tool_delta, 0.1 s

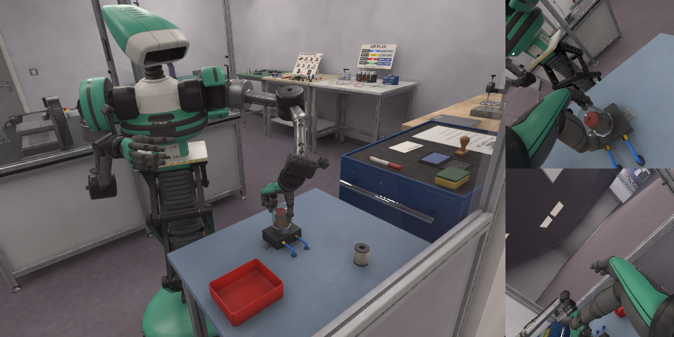R -243 258 752, 100 4 4, 4 -9 -100, 96, tips 15 -12 123, 21 106 124, 4 106 125, -13 107 122, -28 104 102. L 47 515 800, -2 100 -1, 55 1 -83, 62, tips 15 -8 124, 24 -85 125, 6 -85 125, -10 -40 66, -22 -39 60. Base. Camera 611, -3 41 91, 100 7 0

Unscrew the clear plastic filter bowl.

R500501500t500500500 L499501501499501504496t500497500i500502500m500502500r500500500l500500500 B500500500
